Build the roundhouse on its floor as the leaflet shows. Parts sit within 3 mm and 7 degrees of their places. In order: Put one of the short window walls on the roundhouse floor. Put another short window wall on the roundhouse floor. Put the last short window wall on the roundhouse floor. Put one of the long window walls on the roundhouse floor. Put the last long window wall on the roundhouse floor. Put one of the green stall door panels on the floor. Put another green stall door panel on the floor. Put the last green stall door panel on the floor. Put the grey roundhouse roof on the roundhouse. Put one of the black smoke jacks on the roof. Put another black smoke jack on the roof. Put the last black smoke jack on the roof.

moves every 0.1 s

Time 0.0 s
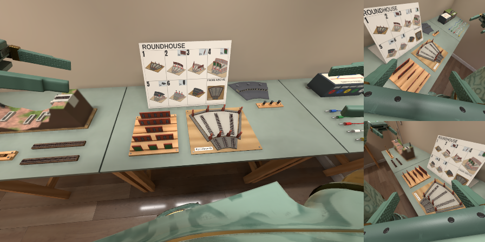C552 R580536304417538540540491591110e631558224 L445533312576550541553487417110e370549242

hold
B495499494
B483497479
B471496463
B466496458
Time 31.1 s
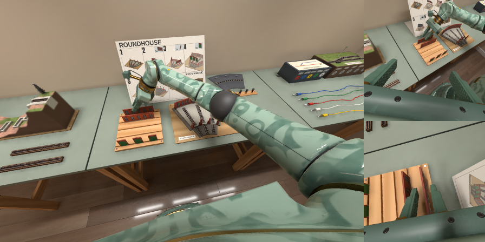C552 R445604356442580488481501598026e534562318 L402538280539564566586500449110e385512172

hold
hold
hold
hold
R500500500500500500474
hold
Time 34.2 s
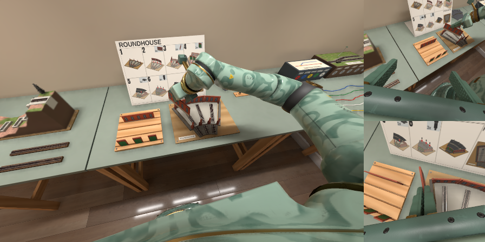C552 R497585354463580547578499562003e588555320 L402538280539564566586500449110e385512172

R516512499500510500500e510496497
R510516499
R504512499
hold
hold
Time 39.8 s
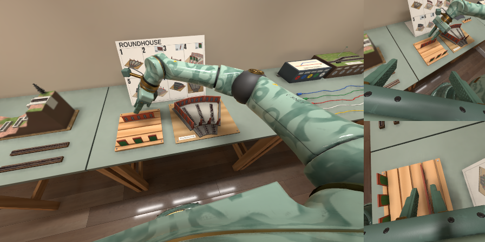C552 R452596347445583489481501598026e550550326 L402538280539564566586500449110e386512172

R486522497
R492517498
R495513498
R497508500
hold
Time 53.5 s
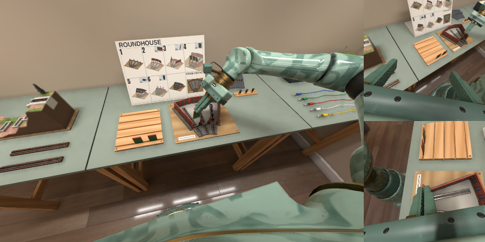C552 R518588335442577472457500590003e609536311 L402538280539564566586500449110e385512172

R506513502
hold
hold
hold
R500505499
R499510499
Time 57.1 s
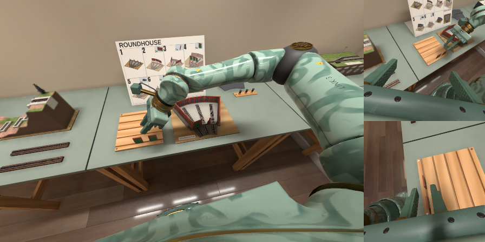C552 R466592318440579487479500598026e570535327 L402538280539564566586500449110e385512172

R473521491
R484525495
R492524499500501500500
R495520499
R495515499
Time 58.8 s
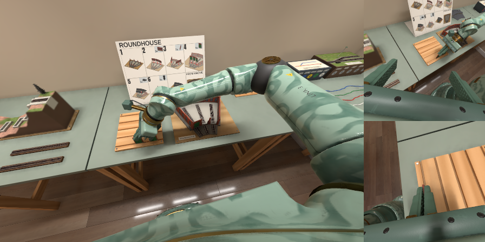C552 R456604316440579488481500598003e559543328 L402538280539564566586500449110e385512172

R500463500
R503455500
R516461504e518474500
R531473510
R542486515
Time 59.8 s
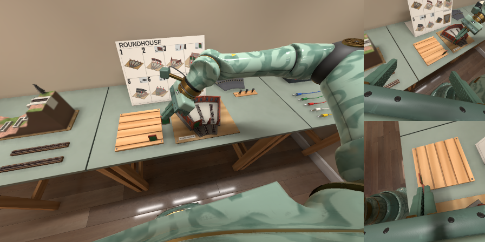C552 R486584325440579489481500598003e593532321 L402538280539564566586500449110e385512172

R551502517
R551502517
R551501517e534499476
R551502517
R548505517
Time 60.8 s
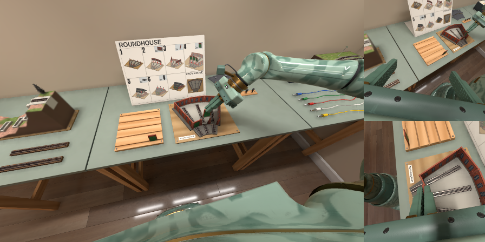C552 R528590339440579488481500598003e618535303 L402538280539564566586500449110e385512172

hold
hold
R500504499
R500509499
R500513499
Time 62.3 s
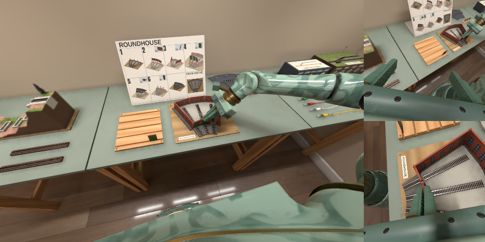C552 R528605339440579489481500598003e617541304 L402538280539564566586500449110e385512172

R500501500500500500523
R500500500
hold
R501496499
R504487500
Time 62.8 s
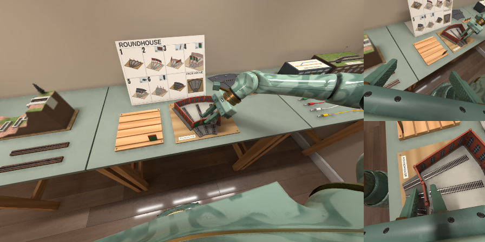C552 R528604339440579488481500598026e617541304 L402538280539564566586500449110e385512172

R505478500e503489497
R496470497
R482469491
R465479486500500499500
R453491482
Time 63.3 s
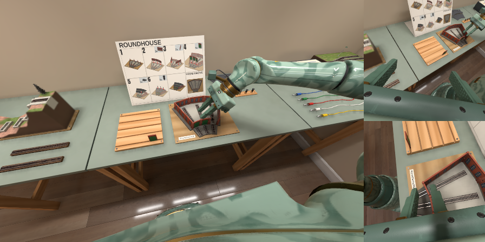C552 R519592335441580489481500598026e615536306 L402538280539564566586500449110e385512172

R447497480
R446497480500500500500e463496528
R446497480500500499500
R446498479
R447499479
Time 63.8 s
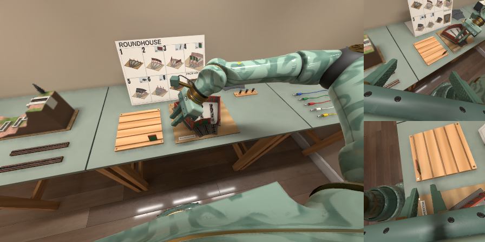C552 R491591325442581489481500598026e595534320 L402538280539564566586500449110e386512172

R449501480500500500500
R456509484
R466518488500500500500
R480524493
R491525498
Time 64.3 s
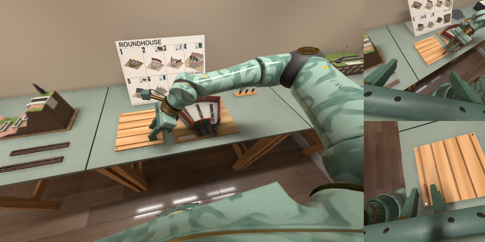C552 R473598318443581489481500598026e575537327 L402538280539564566586500449110e386512172

R495522500
R495517499
R497510499
hold
hold
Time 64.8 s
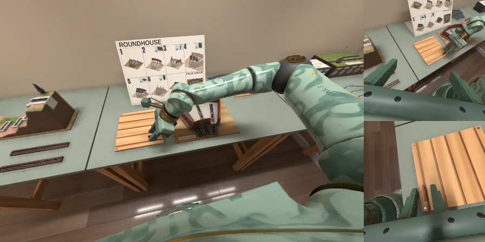C552 R471605318443581489481500598026e573542327 L402538280539564566586500449110e386512172

hold
hold
R500499500500500500474
hold
hold
hold
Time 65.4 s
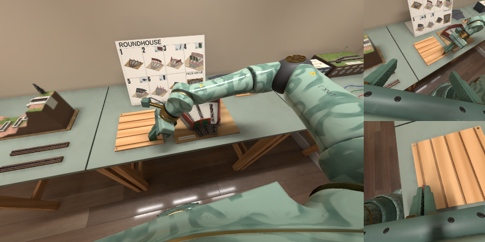C552 R471604318443581489481500598003e573542327 L402538280539564566586500449110e385512172

R500498500
R500488500e500488501
R500475499e501482501
R501460499
R504452500
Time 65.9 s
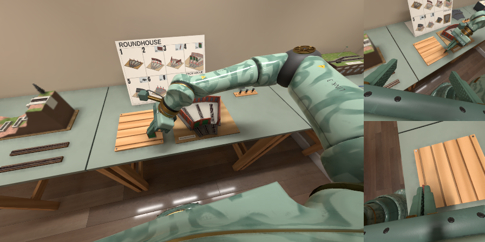C552 R471595318443581489481500598003e574536327 L402538280539564566586500449110e386512172

R520461506500502500500
R538477512500504500500
R550491516500505500500
R553498517500506500500
R554502518500506500500
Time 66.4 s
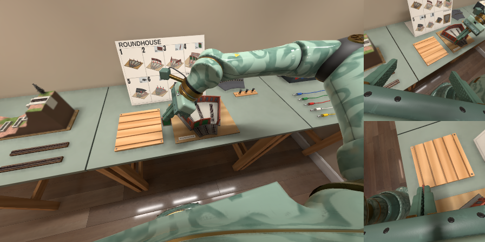C552 R490583324441581494488499599003e593530321 L402538280539564566586500449110e385512172

R554502518500506499500e547500473
R555502518500506499500e544500470
R555502517500506499500e541502468
R555502517500506500500e538504466
R554502518500506500500
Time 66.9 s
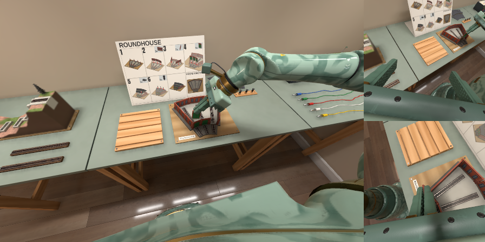C552 R518584333441581500499499600003e616532305 L402538280539564566586500449110e385512172

R552504518500506499500
R548507516500506499500
R533513511
R517517505
R506512502
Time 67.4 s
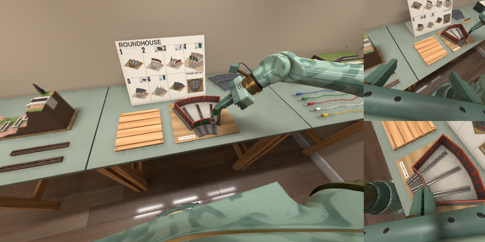C552 R538589340441581504506499600003e626534293 L402538280539564566586500449110e385512172

R501505501
hold
hold
R500504499
R500509499
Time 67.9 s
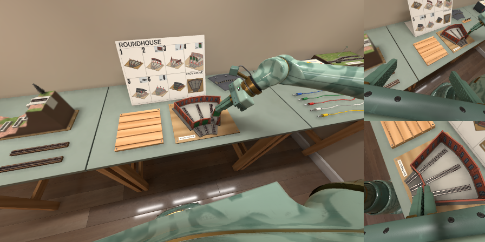C552 R539590340442581504506499600003e626535293 L402538280539564566586500449110e385512172

R500514499
R500516500
R500517500
R500518500
R500517500
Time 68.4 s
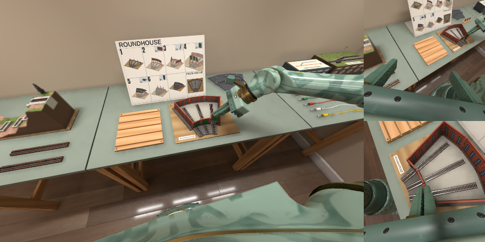C552 R539599340442581504506500600003e625537294 L402538280539564566586500449110e385512172

R500515500
R500512499
R500508500
R501504500
hold
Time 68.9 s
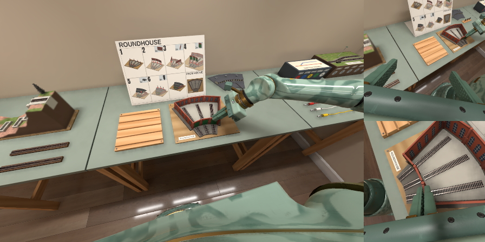C552 R538604340442581504506499600003e625539295 L402538280539564566586500449110e385512172

hold
R500501500499501500523
R500500500
R500499500500500500500
R501496499
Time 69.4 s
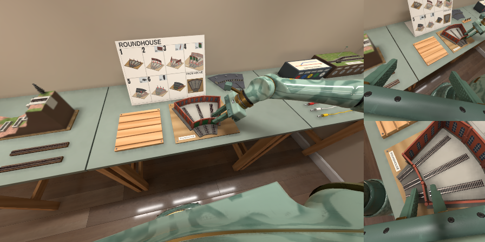C552 R538604340442581504507500600026e625539295 L402538280539564566586500449110e385512172

R503490499
R505482499
R506473499
R507465499
R507462499
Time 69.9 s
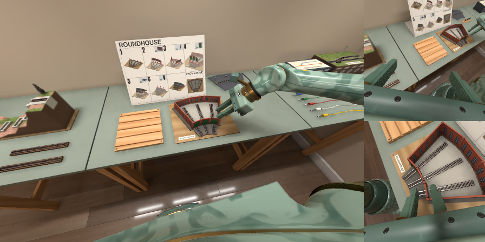C552 R541596339442581504507500600026e627536291 L402538280539564566586500449110e385512172

R506462499
R504470499e502490497
R502479500
R501489500
hold
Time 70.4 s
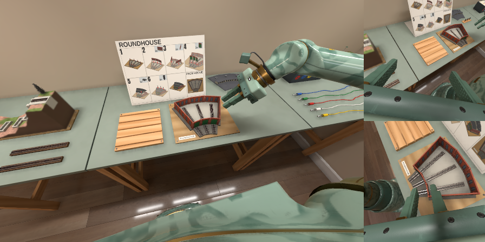C552 R543580339442581504507500600026e629532289 L402538280539564566586500449110e385512172

hold
hold
B500498500
B502492501
B503483503
B505474504
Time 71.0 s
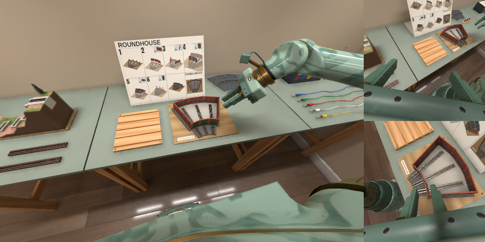C552 R543580339442581504507500600026e629532289 L402538280539564566586500449110e386512172

B507466505
B508458506
B509452507
B511446508
B512442508
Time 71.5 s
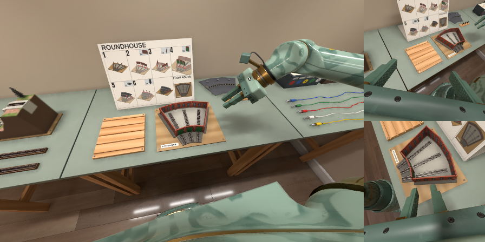C552 R543580339442581504507500600026e629532289 L402538280539564566586500449110e386512172

B512438509
B512436509
B513435509
B513436509
B512438509
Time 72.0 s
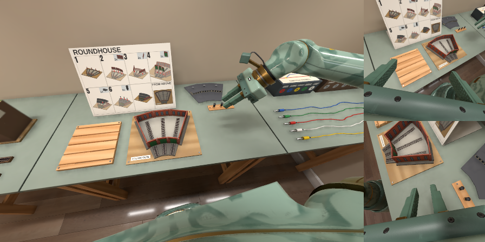C552 R543580339441581504507500600026e628532289 L402538280539564566586500449110e385512172

B511442508
R499499499 B511446508
B510452507
B508458506
B506466505
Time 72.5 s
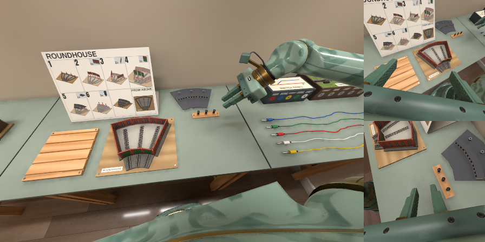C552 R543580339441581504507500600026e628532288 L402538280539564566586500449110e385512172

B505474504
B504483502
B502492501
hold
hold
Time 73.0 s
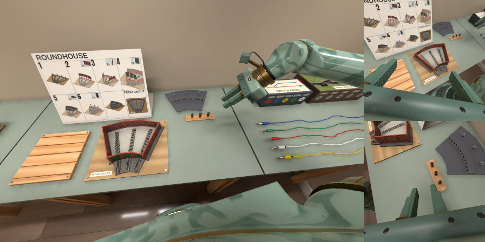C552 R543580339441581504507500600026e628532288 L402538280539564566586500449110e385512172

hold
hold
hold
hold
hold
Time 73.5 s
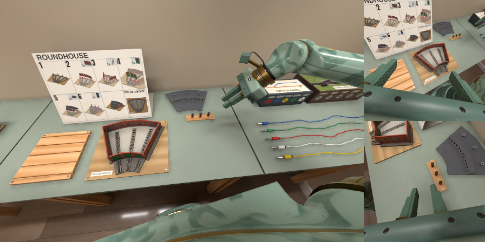C552 R543580339441581504507500600026e629532289 L402538280539564566586500449110e385512172

R493503511500499501518
R485507524500497502500
R478511536500496503500
R474513542500495504500
R473513545500495504500
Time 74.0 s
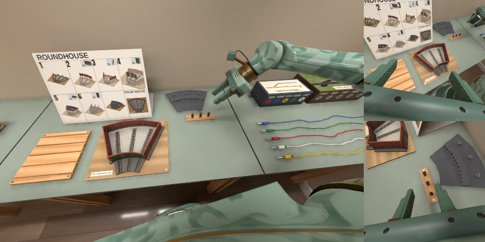C552 R535584353438579500501501600044e619533302 L402538280539564566586500449110e385512172

R472514545500495504500
R472514545501495504500
R472515544501495504500
R473516543501496503500
R475517539501498502500
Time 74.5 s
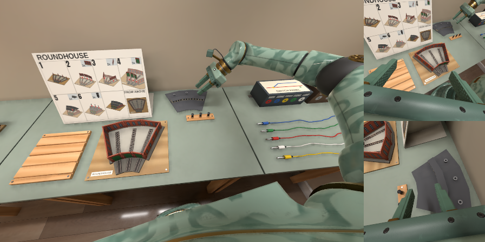C552 R522591374434575494492501600044e596539320 L402538280539564566586500449110e385512172

R481515530501499501500
R487511520
R494506510
hold
R500500500
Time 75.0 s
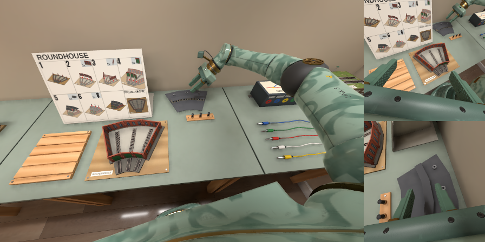C552 R514597385433574493490500599044e581543325 L402538280539564566586500449110e386512172

hold
R500502500
R497512500
R494524500
R492528500
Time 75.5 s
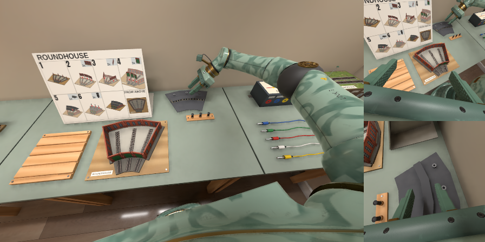C552 R513602385433574493490500600044e579546325 L402538280539564566586500449110e385512172

R492525499
R493520499
R495516499
R497509500
hold
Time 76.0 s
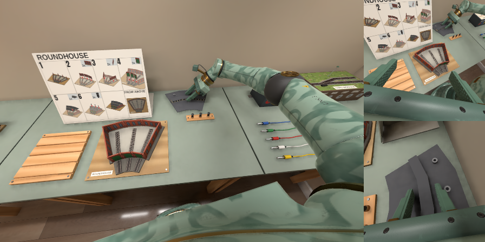C552 R510612385433574493490500600044e574552325 L402538280539564566586500449110e385512172

hold
hold
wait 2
R501499499
hold
hold
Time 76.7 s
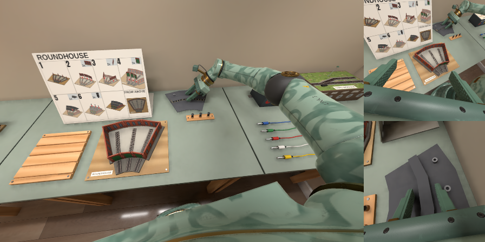C552 R510612385433574493490500600044e575552325 L402538280539564566586500449110e385512172

R500499500
hold
R500499500500500500471
hold
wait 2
R500498499
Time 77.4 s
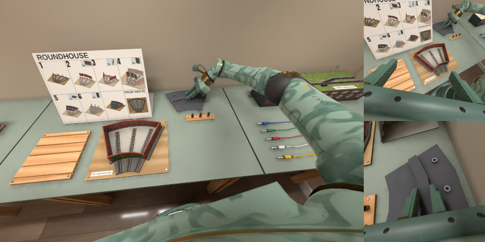C552 R510612385433574493490500600023e574552325 L402538280539564566586500449110e385512172

R500489498
R501478497e513484500
R501465490e522476499
R502459481
R504467466
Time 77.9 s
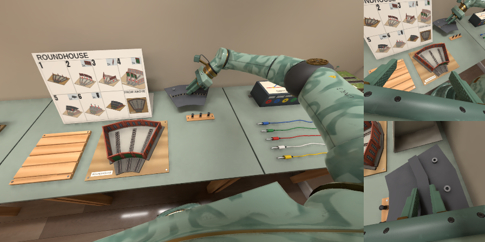C552 R510598380433574494491500600023e584543324 L402538280539564566586500449110e386512172

R506482452
R506491445
R505493444
R502495444
R497495444
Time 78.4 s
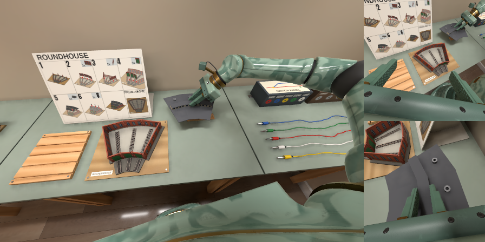C552 R512594355433574494491499600023e605538314 L402538280539564566586500449110e385512172

R486496447e513492491
R476497452e499491501
R464498460
R456499469
R450499477
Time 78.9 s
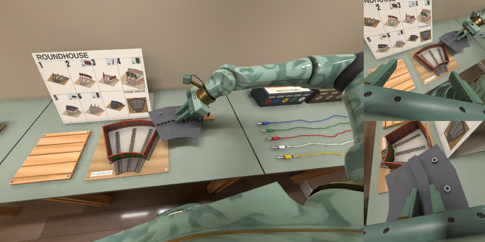C552 R495592331433574494490500600023e602534316 L402537280539564566586500449110e385512172

R448499482
R447499485
R446500486
R446500487
R447500487e447500510
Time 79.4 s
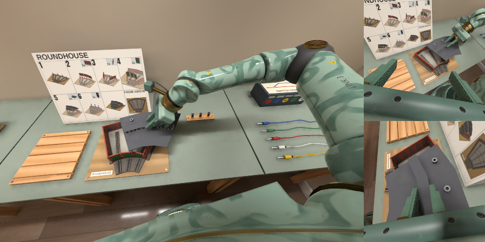C552 R467593323433574494490500600023e577534326 L402537280539564566586500449110e386512172

R449500487499500500500e448501506
R453502488e451503502
R466507492
R480511496
R492508499
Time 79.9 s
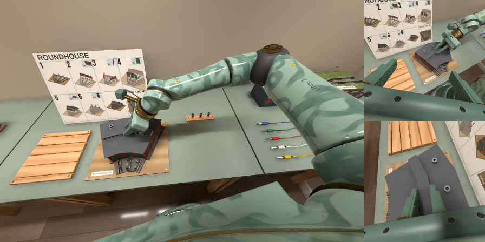C552 R449597319433574493490501599023e556537328 L402538280539564566586500449110e385512172

R498503500
hold
hold
R501501502501500500500
R501503503
R500504502
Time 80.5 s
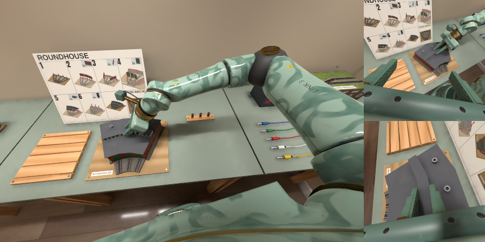C552 R449598319433574494490500600023e555538328 L402538280539564566586500449110e385512172

R500504501
R500504500
R501504500
R501503500
hold
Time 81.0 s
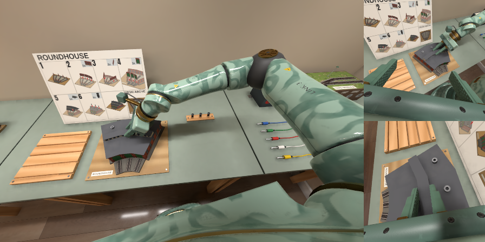C552 R449600320433574494490499599023e555539328 L402538280539564566586500449110e385512172

hold
R500500499
hold
R500499498500500500500
hold
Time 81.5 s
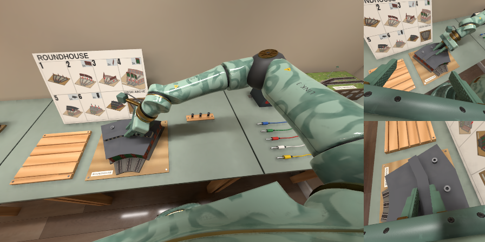C552 R449600319433574494490499600023e555539328 L402538280539564566586500449110e385512172

hold
hold
R500500500500500500511
hold
R501499500
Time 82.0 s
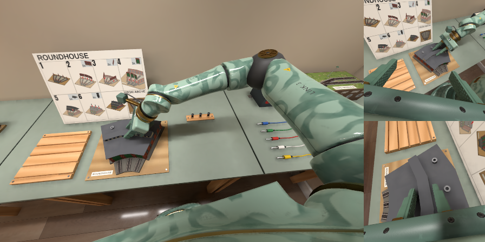C552 R449600319433574494490499600034e555539328 L402538280539564566586500449110e385512172

R503492500
R506482500
R514473502500501500500
R522468505500502500500
R535477510500504500500
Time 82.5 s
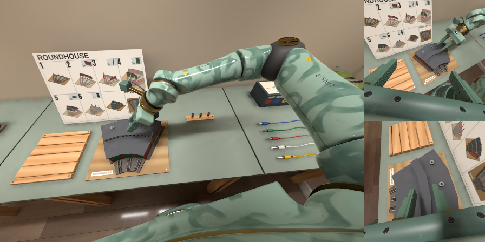C552 R456588321433574495492499600034e562533328 L402538280539564566586500449110e385512172

R545492514500507500500
R552503517500509499500e549496493
R553505518500509499500e551497489
R552505517500508500500e549499486
R552505517499508500500
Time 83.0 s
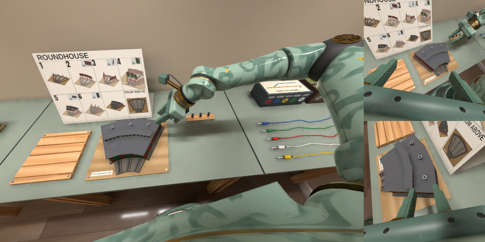C552 R483589330433574506508499600034e587530323 L402538280539564566586500449110e385512172

R553506518499509499500
R553505518500509499500
R553505518500509499500
R553505517500509499500e541502470
R553505518500509499500e536502469
